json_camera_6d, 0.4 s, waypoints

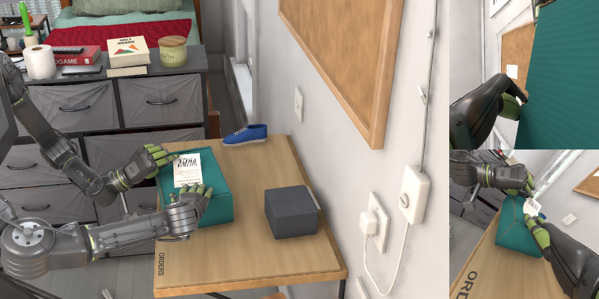R -88 186 1233, 9 63 77, 2 -78 63, 29, tips 56 104 75, 27 143 97, 4 152 104, -18 145 97, -40 124 85. L -137 18 1347, 80 -35 48, -32 43 85, 0, tips 15 -35 124, 18 -46 124, 6 -45 63, -10 -43 56, -22 -41 51. Base. Camera 836, -4 -86 -51
{"right": {"position": [-0.088, 0.186, 1.233], "rotation": [-0.996, 0.039, 0.083, 0.023, -0.776, 0.631], "gripper": 0.029, "thumb": [0.056, 0.104, 0.075], "index": [0.027, 0.143, 0.097], "middle": [0.004, 0.152, 0.104], "ring": [-0.018, 0.145, 0.097], "little": [-0.040, 0.124, 0.085]}, "left": {"position": [-0.137, 0.018, 1.347], "rotation": [0.500, 0.835, -0.230, -0.320, 0.426, 0.846], "gripper": 0.000, "thumb": [0.015, -0.035, 0.124], "index": [0.018, -0.046, 0.124], "middle": [0.006, -0.045, 0.063], "ring": [-0.010, -0.043, 0.056], "little": [-0.022, -0.041, 0.051]}, "base": [0.000, 0.000, 0.000]}

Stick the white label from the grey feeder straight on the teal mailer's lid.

{"right": {"position": [-0.088, 0.201, 1.234], "rotation": [-0.997, 0.057, 0.054, -0.010, -0.777, 0.630], "gripper": 0.030, "thumb": [0.056, 0.104, 0.074], "index": [0.027, 0.143, 0.097], "middle": [0.005, 0.153, 0.103], "ring": [-0.018, 0.144, 0.098], "little": [-0.040, 0.125, 0.084]}, "left": {"position": [-0.136, 0.014, 1.342], "rotation": [0.500, 0.834, -0.231, -0.320, 0.426, 0.846], "gripper": 0.000, "thumb": [0.017, -0.047, 0.120], "index": [0.019, -0.038, 0.120], "middle": [0.006, -0.045, 0.063], "ring": [-0.010, -0.043, 0.057], "little": [-0.021, -0.041, 0.051]}, "base": [0.000, 0.000, 0.000]}
